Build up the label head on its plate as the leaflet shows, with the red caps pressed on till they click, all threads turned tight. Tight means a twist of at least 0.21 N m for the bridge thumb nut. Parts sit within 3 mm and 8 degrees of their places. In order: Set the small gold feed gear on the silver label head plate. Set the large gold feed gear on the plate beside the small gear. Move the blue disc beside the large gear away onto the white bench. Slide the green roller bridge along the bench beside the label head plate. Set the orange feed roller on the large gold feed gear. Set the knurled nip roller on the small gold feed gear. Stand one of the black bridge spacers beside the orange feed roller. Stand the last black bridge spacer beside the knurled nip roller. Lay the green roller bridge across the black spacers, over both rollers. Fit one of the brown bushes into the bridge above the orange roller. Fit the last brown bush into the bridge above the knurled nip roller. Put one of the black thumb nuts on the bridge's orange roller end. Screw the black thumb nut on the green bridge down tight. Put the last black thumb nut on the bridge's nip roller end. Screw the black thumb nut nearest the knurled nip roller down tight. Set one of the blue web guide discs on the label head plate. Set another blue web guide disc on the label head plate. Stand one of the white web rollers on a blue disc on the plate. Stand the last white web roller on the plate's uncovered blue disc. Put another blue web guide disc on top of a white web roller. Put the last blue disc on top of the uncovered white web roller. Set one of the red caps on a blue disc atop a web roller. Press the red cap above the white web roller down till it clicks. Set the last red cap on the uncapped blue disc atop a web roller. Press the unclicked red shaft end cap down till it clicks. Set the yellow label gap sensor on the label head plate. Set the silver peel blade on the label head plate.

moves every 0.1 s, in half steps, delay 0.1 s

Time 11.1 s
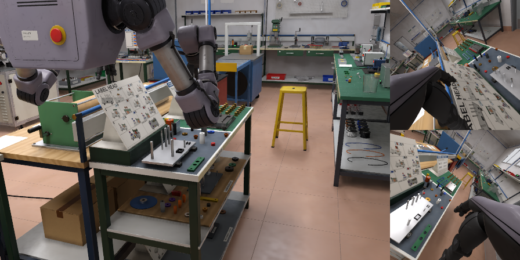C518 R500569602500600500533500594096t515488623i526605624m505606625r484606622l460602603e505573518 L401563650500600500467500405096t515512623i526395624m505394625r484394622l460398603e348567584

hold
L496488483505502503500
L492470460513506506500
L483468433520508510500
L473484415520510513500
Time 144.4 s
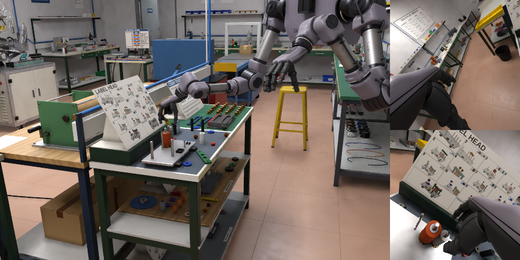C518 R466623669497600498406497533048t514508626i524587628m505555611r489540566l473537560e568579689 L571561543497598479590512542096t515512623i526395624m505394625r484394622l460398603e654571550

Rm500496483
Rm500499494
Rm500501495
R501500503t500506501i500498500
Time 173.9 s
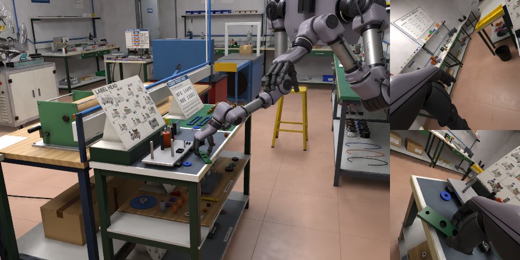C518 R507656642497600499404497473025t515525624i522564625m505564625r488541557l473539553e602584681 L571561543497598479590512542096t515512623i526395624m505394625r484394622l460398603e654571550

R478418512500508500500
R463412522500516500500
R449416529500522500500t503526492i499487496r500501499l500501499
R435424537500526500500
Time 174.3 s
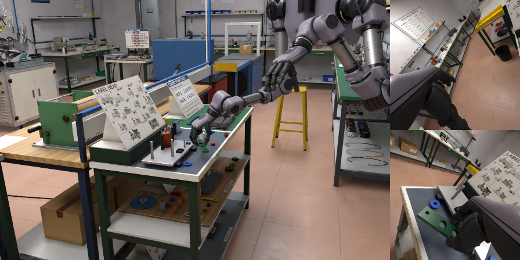C518 R503641645497600499402497479025t515525624i522564625m505564625r488542556l472539552e602584682 L572561543497598479590512542096t515512623i526395624m505394625r484394622l460398603e654571549

R427434542500530500500
R422444546500532500500
R419454546502534501500
R418460548502534501500t503525492m500489496
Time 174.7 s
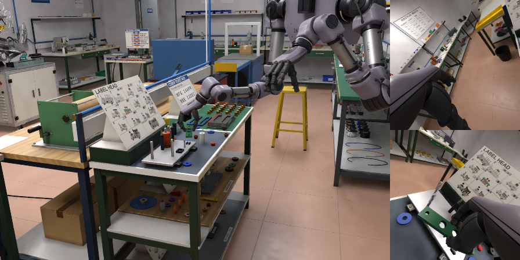C518 R489627653497600499400497500025t515525624i522564625m505564625r488543556l472540551e590584684 L571561543497598479590512542096t515512623i526395624m505394625r484394622l460398603e654571550

R421468547502534501500
R430478541500530500500
R440484536500526500500i499488496
R459494524500516500500
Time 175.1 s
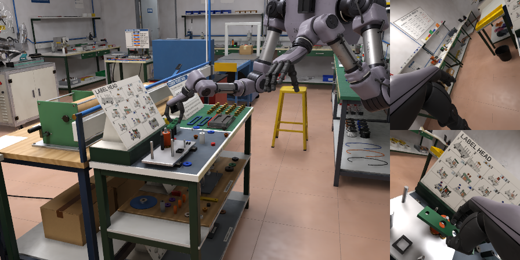C518 R472620663497600500403497524025t515525624i522565625m505564625r488543556l472540551e573580687 L571561543497598479590512542096t515512623i526395624m505394625r484394622l460398603e654571550

R477500514502510501500t503524492
R489502507
R493502503500502500500
R497502501500502500500
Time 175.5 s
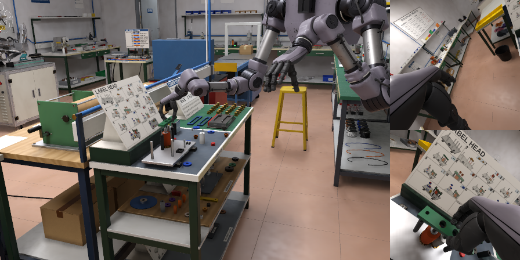C518 R466619667497600501405497532025t515525624i522565625m505564625r488543556l472540551e567578687 L572561543497598479590512542096t515512623i526395624m505394625r484394622l460398603e654571550

R500500500
hold
hold
hold
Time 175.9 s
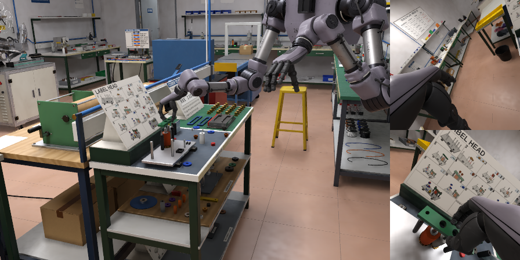C518 R466620667497600501406497533025t515525624i522565625m505564625r488543556l472540551e567578687 L572561543497598479590512542096t515512623i526395624m505394625r484394622l460398603e654571550

R496512500499496502500
R491524499497494501500
R493524500
R497514498
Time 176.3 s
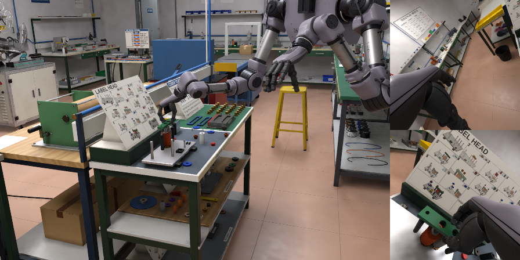C518 R465623667497600500405497531025t515525624i522565625m505564625r488543556l472540551e567578687 L572561543497598479590512542096t515512623i526395624m505394625r484394622l460398603e654571550

R501510498
R500508500
R499506502500498500500
hold
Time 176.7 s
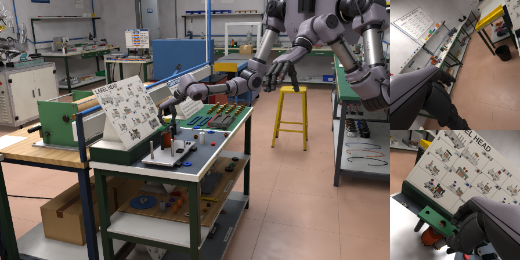C518 R465625667497600500405497531025t515525624i522565625m505564625r488543556l472540551e567578687 L572561543497598479590512542096t515512623i526395624m505394625r484394622l460398603e654571550

R500502500500500500500
R500502500499502502500
R500502500
R500504500500500500500
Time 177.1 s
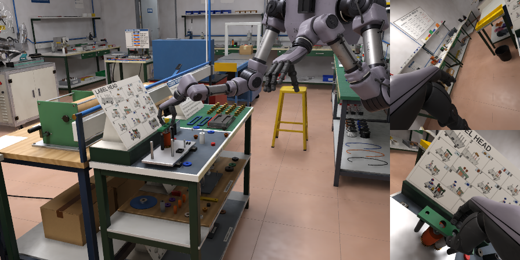C518 R465626667496600499405497531025t515525624i522565625m505564625r488543556l472540551e567578687 L572561543497598479590512542096t515512623i526395624m505394625r484394622l460398603e654571550

hold
hold
R500498500
hold
R500500500
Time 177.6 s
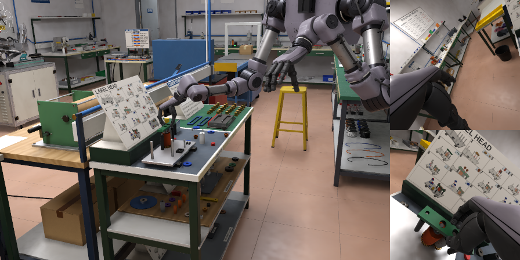C518 R465626667496600500405497531025t515525624i522565625m505564625r488543556l472540551e567578687 L571561543497598479590512542096t515512623i526395624m505394625r484394622l460398603e654571550

R500510500
R500518500
R501520498
R501518498t502519495i499490497m500491496
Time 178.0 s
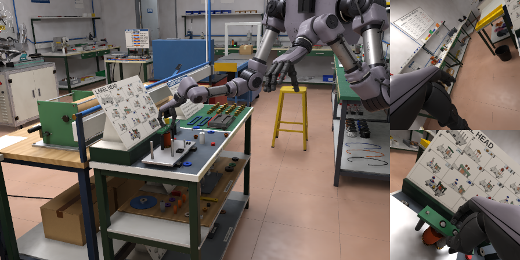C518 R465629667497600500405497530025t515525624i522565625m505564625r488543556l472540551e567578687 L572561543497598479590512542096t515512623i526395624m505394625r484394622l460398603e654571550

R500510500t500506499i500497499m500497499
Rt500499500i500501500m500501500
hold
Ri500501500m500501500
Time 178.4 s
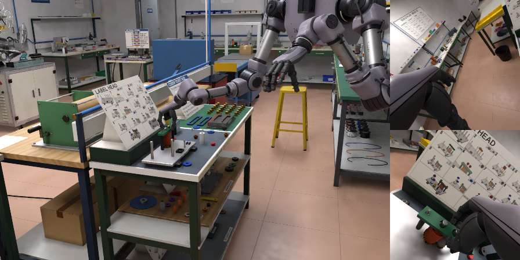C518 R465630667496600500405497531028t515523624i522566625m505566625r488543556l472540551e567578687 L571561543497598479590512542096t515512623i526395624m505394625r484394622l460398603e654571550

Rt500500499i500501500m500501500
Rt500498500i500503500m500503500
Rt500494500i501507500m500508500r500499503l500499502
Rt500495501m500506500r500499505l500499504
Rt500498500r500499506l500499504
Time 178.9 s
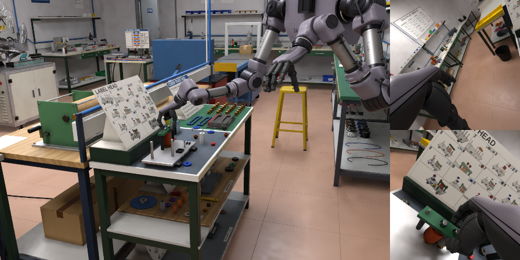C518 R465630667496600500405497531037t515520624i523571625m505571625r488542557l472540552e567578687 L571561543497598479590512542096t515512623i526395624m505394625r484394622l460398603e654571550

Rt500501500i500501500r500499506l500499505
Rt500502500r500499505l500499504
Rr500499504l500499504
Rl500499502
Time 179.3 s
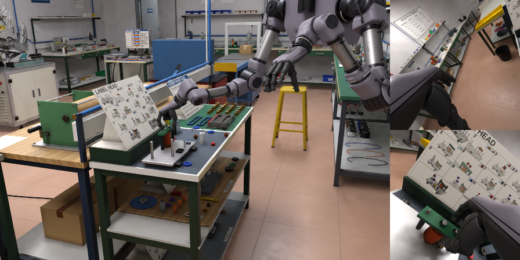C518 R465630667496600500405497531039t515519624i523574625m505573625r489541564l473538558e567578687 L571561543497598479590512542096t515512623i526395624m505394625r484394622l460398603e654571550

hold
R500498500
R501482503
R503466511501502498500
R509464539
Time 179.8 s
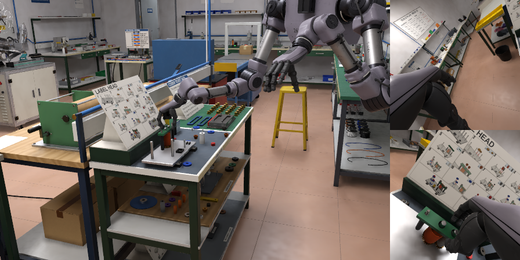C518 R465628667497600500405497531039t515520624i523573625m505573625r489540566l473538559e567578687 L572561543497598479590512542096t515512623i526395624m505394625r484394622l460398603e654571550

R518478570
R531498587
R539512593502500501500
R549526584502502501500
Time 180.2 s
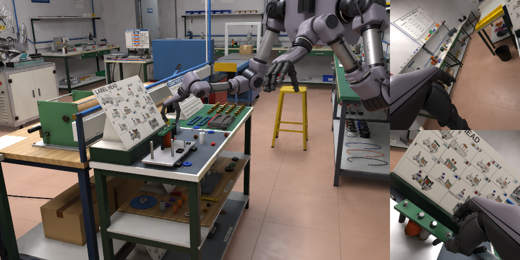C518 R469624679497600500405497531039t515520624i523573625m505573625r489540566l473538559e571579699 L571561543497598479590512542096t515512623i526395624m505394625r484394622l460398603e654571549

R556532580
R562538574
R565540566
R570546558500502500500
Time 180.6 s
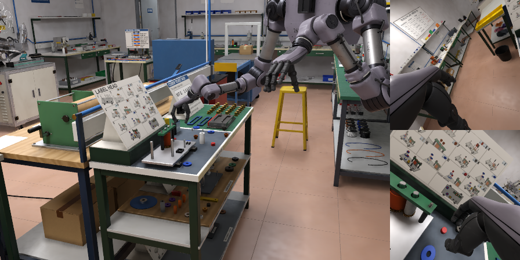C518 R482632698497600501405496532039t515520624i523573625m505573625r489540566l473538559e582579717 L571561543497598479590512542096t515512623i526395624m505394625r484394622l460398603e654571549

R572546547
R562544536
R553542528502500501500
R534534517
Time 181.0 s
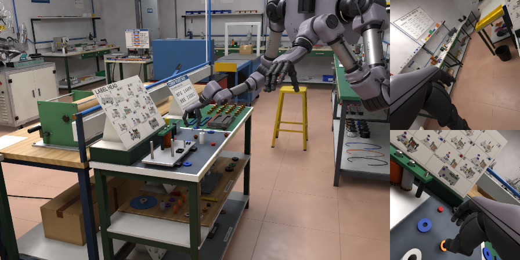C518 R495641707496600501406496533039t515520624i523573625m505573625r489540566l473538559e594576728 L572561543497598479590512542096t515512623i526395624m505394625r484394622l460398603e654571549

R519526507
R506514501
R502508501
hold
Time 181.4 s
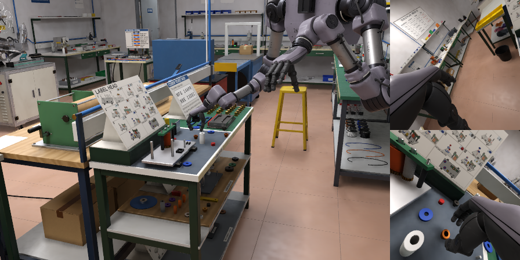C518 R499646709496600502406495533039t515520624i523573625m505573625r489540566l473538559e598576728 L571561543497598479590512542096t515512623i526395624m505394625r484394622l460398603e654571550

hold
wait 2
R500520500
R498540499
R500544500
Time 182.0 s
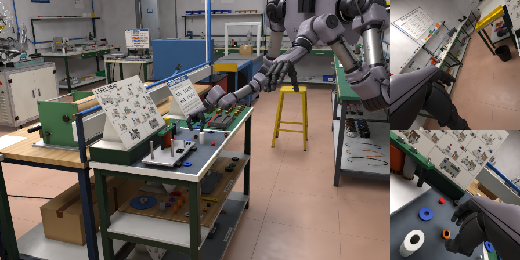C518 R499646709496600502406495533039t515520624i523573625m505573625r489540566l473538559e598576728 L571561543497598479590512542096t515512623i526395624m505394625r484394622l460398603e654571550

R499532502
R499518502
hold
hold
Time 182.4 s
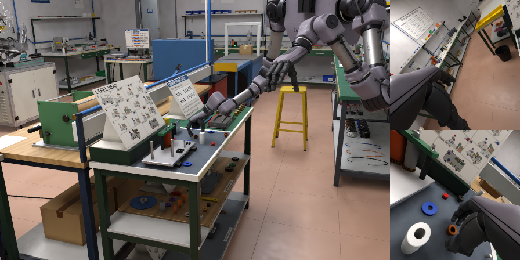C518 R499654709496600502406496533039t515520624i523573625m505573625r489540566l473538559e597578724 L571561543497598479590512542096t515512623i526395624m505394625r484394622l460398603e654571550

Rt500502500i500498500m500498500
Rt500505500i499494500m500495500
Rt500508500i499491500m500491500
Rt500510500i499490500m500489500
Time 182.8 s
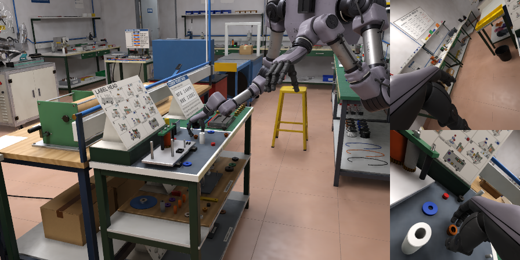C518 R499654709496600502406496533032t515523624i523570626m505570625r489540566l473538559e597578724 L571561543497598479590512542096t515512623i526395624m505394625r484394622l460398603e654571550

Rt500510500i499494500m500495500
Rt500504500i500495500m500495500
Rt501503499i500497499m500497499
Rt501510496i499493497m500493497r500500498l500500498
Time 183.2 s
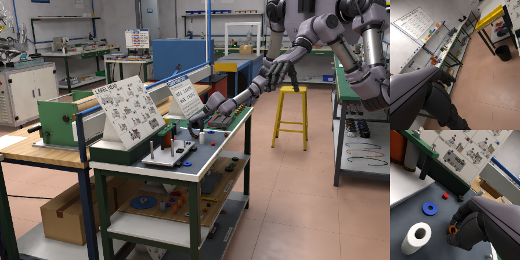C518 R499654709496600502406496533019t515530625i522564626m505563626r489540566l473538559e597578724 L571561543497598479590512542096t515512623i526395624m505394625r484394622l460398603e654571550

Rt502519493i499490496m500491495r500500497
Rt502520493m500491496l500500497
Rt502521493i499490497m500491496r500500497
Rm500490496r500500497l500500498
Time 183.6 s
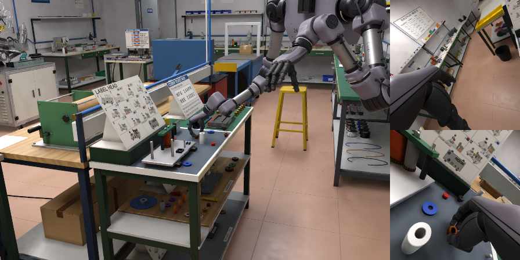C518 R499654709496600502406496533017t515530624i522562625m505561625r489540563l473538557e597578724 L571561543497598479590512542096t515512623i526395624m505394625r484394622l460398603e654571550

Rl500500498
R500498500r500500497l500500498
R500482500
R497460498r500501497l500501498
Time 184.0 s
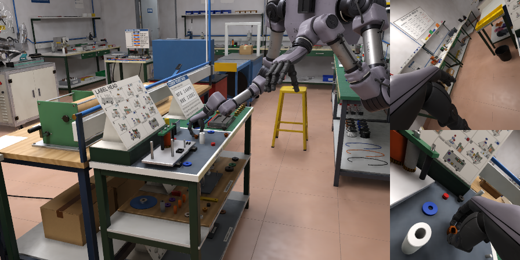C518 R499654709496600502406496533016t515530624i522562625m505561625r489540559l473538554e597578724 L571561543497598479590512542096t515512623i526395624m505394625r484394622l460398603e654571550

R489432488
R478414475
R466414456r500501499l500501498
R455420439
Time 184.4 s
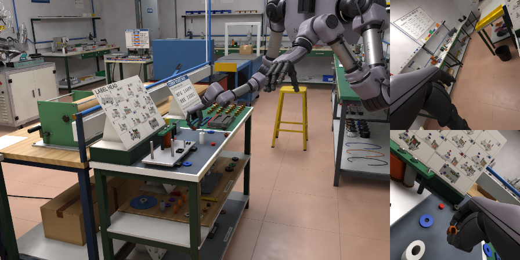C518 R496639705496600502406495533016t515530624i522562625m505561625r488541557l473539553e597576727 L571561543497598479590512542096t515512623i526395624m505394625r484394622l460398603e654571550

R448432428
R443440425
R439450420
R437458416
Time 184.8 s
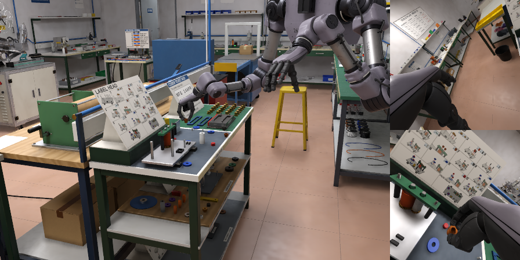C518 R485625690496600502406496533016t515530624i522562625m505561625r488542556l472539551e587580716 L572561543497598479590512542096t515512623i526395624m505394625r484394622l460398603e654571550

R438466414
R439470417
R444478423
R453486435
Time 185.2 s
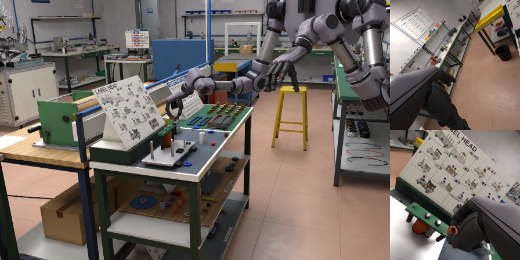C518 R473619675496600502406496533016t515530624i522562625m505561625r488542556l472539551e574581695 L572561543497598479590512542096t515512623i526395624m505394625r484394622l460398603e654571550

R466494453
R477500469
R488504485
R494502494
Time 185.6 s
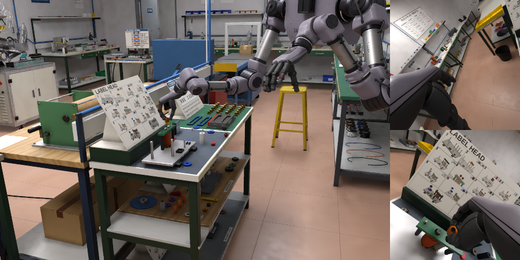C518 R465617664496600502406496533016t515530624i522562625m505561625r488542556l472539551e567578684 L571561543497598479590512542096t515512623i526395624m505394625r484394622l460398603e654571550

hold
hold
hold
R498508492498500499500
R493518484
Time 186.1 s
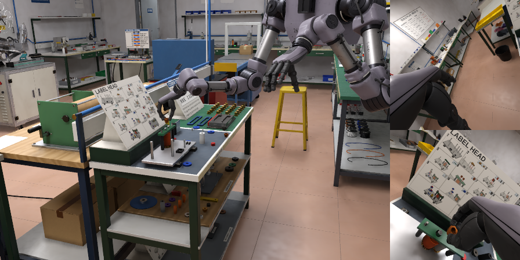C518 R464618663496600502406496533016t515530624i522562625m505561625r488542556l472539551e566578683 L571561543497598479590512542096t515512623i526395624m505394625r484394622l460398603e654571550

R491518480
R492514483
R496512491
R499512497
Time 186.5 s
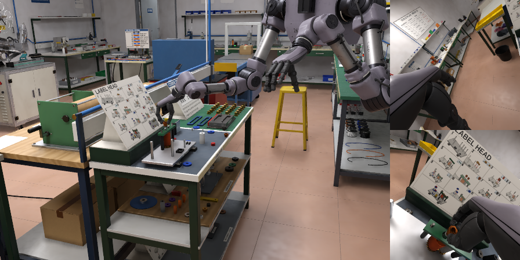C518 R463621660497600501406496533016t515530624i522562625m505561625r488542556l472539551e565577680 L571561543497598479590512542096t515512623i526395624m505394625r484394622l460398603e654571550

R500510500
R500510500
R500508500498500499500
R500508500
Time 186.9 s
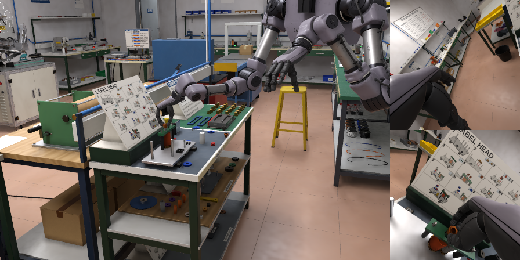C518 R463623659497600501406496533016t515530624i522562625m505561625r488542556l472539551e565577680 L571561543497598479590512542096t515512623i526395624m505394625r484394622l460398603e654571550

hold
hold
hold
hold
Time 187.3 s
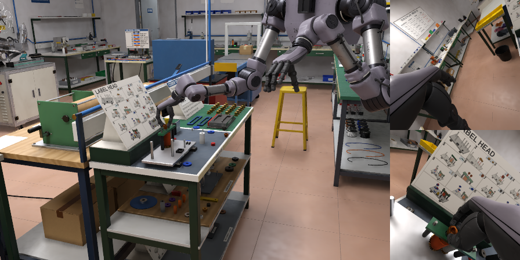C518 R463624660497600500406497533016t515530624i522562625m505561625r488542556l472539551e564576680 L571561543497598479590512542096t515512623i526395624m505394625r484394622l460398603e654571550

hold
R501500498
hold
hold
R499504497502484501500
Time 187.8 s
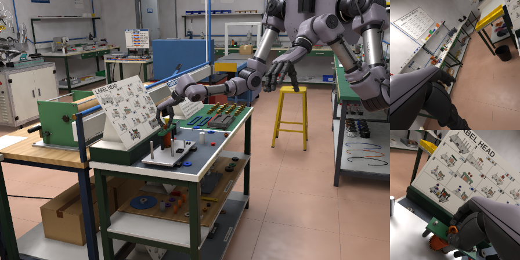C518 R463624659497600500406497533016t515530624i522562625m505562625r488542556l472539551e565577680 L571561543497598479590512542096t515512623i526395624m505394625r484394622l460398603e654571550

R499510497502470501500
R500510500500478500500
R500508500500494500500
R498504499500514500500
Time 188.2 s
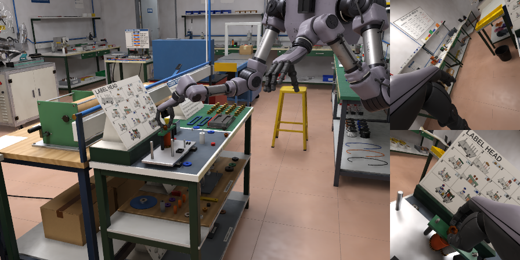C518 R463626659497600501402496520016t514530624i522562625m505561625r488542556l472539551e565577682 L572561543497598479590512542096t515512623i526395624m505394625r484394622l460398603e654571550

R498504499500530500500
R498504499500538500500
R499504497500534500500
R500504500500508500500
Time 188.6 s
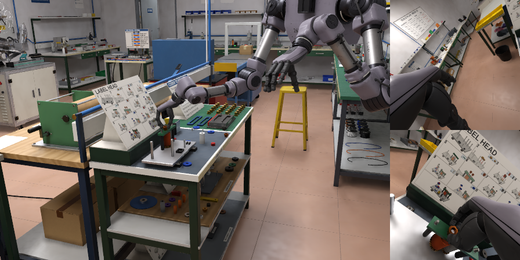C518 R463626659497600501407496536016t514530624i522561625m505561625r488542556l472539551e564576679 L571561543497598479590512542096t515512623i526395624m505394625r484394622l460398603e654571550

R501506498500482500500
R500506500500480500500
hold
R500504500
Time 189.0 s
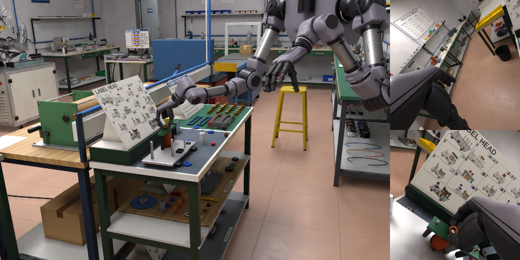C518 R463627659496600502406496533016t514530624i522561625m505561625r488542556l472539551e564576679 L572561543497598479590512542096t515512623i526395624m505394625r484394622l460398603e654571550

hold
hold
R502500501
R503496502500498500500
R502498504500484500500
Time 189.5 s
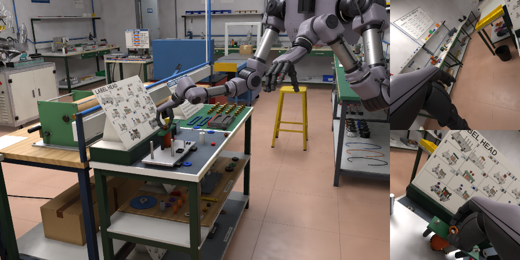C518 R463626659496600501406496533016t514530624i522561625m505561625r488542556l472539551e564576679 L571561543497598479590512542096t515512623i526395624m505394625r484394622l460398603e654571550

R501500503500472500500
R499502502500478500500
R497504501500494500500
R498504499500514500500
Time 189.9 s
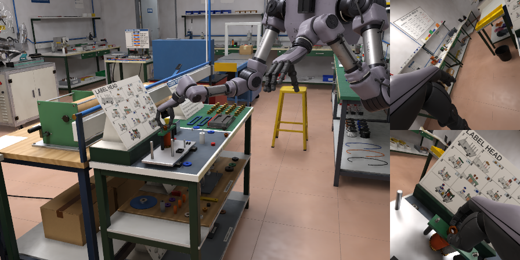C518 R463626660496600501402496520016t515530624i522561625m505561625r488542556l472539551e566577682 L571561543497598479590512542096t515512623i526395624m505394625r484394622l460398603e654571550

R501504498500530500500
R503504499500538500500
R504504500500538500500
R503504502500524500500
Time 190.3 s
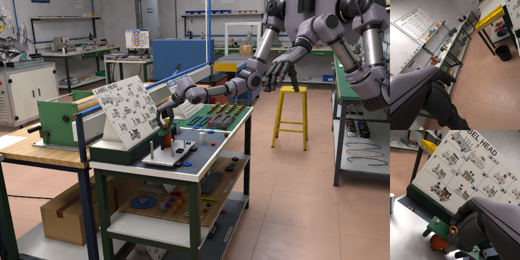C518 R463626659496600501405496532016t515530624i522561625m505561625r488542556l472539551e564576679 L571561543497598479590512542096t515512623i526395624m505394625r484394622l460398603e654571550

R502506501501508498500t504520493r500501499l500501500
R502506501501486498500
R502508501500474500500
R503508502500480500500
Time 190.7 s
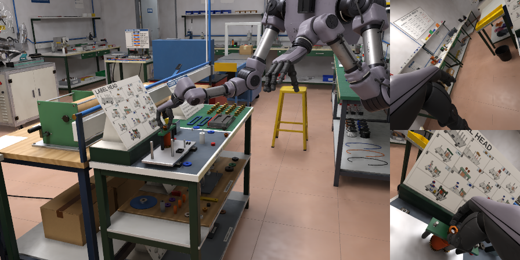C518 R463626659497600502409496541016t515530624i522561625m505561625r488543556l472540551e563576677 L571561543497598479590512542096t515512623i526395624m505394625r484394622l460398603e654571550

hold
hold
Rt500520493m500492497
R502506501
